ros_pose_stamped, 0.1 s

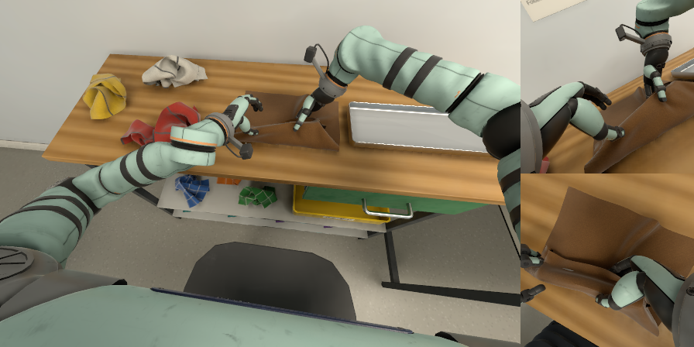R 493 -24 885, -73 49 -48, 55 1 -84, 22, tips 9 24 104, 19 60 106, 4 56 105. L 476 74 920, 38 -42 -83, -91 -1 -42, 45, tips 12 -11 105, 18 -68 105, 3 -69 105. Base. Head 8 55. Camera 146 10 1313, 43 8 -90, 14 -99 -2
right_pose: {position: {x: 0.4931, y: -0.0240, z: 0.8852}, orientation: {x: -0.684, y: -0.520, z: 0.166, w: 0.484}}
right_gripper: {position: 0.0217}
right_thumb: {thumb_x: 0.0092, thumb_y: 0.0238, thumb_z: 0.1041}
right_index: {index_x: 0.0187, index_y: 0.0605, index_z: 0.1060}
right_middle: {middle_x: 0.0035, middle_y: 0.0558, middle_z: 0.1051}
left_pose: {position: {x: 0.4762, y: 0.0736, z: 0.9196}, orientation: {x: -0.646, y: 0.704, z: -0.296, w: 0.000}}
left_gripper: {position: 0.0452}
left_thumb: {thumb_x: 0.0124, thumb_y: -0.0105, thumb_z: 0.1047}
left_index: {index_x: 0.0180, index_y: -0.0681, index_z: 0.1055}
left_middle: {middle_x: 0.0034, middle_y: -0.0687, middle_z: 0.1054}
base: {forward: 0.0000, left: 0.0000, turn_left: 0.000}
head: {pan: 0.138, tilt: 0.960}

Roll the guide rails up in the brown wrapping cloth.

right_pose: {position: {x: 0.4933, y: -0.0242, z: 0.8860}, orientation: {x: -0.684, y: -0.520, z: 0.167, w: 0.484}}
right_gripper: {position: 0.0067}
right_thumb: {thumb_x: 0.0143, thumb_y: 0.0463, thumb_z: 0.0961}
right_index: {index_x: 0.0171, index_y: 0.0404, index_z: 0.1000}
right_middle: {middle_x: 0.0037, middle_y: 0.0495, middle_z: 0.1025}
left_pose: {position: {x: 0.4707, y: 0.0736, z: 0.9167}, orientation: {x: -0.629, y: 0.703, z: -0.328, w: 0.037}}
left_gripper: {position: 0.0460}
left_thumb: {thumb_x: 0.0124, thumb_y: -0.0097, thumb_z: 0.1047}
left_index: {index_x: 0.0180, index_y: -0.0683, index_z: 0.1055}
left_middle: {middle_x: 0.0035, middle_y: -0.0688, middle_z: 0.1054}
base: {forward: 0.0000, left: 0.0001, turn_left: 0.000}
head: {pan: 0.141, tilt: 0.960}
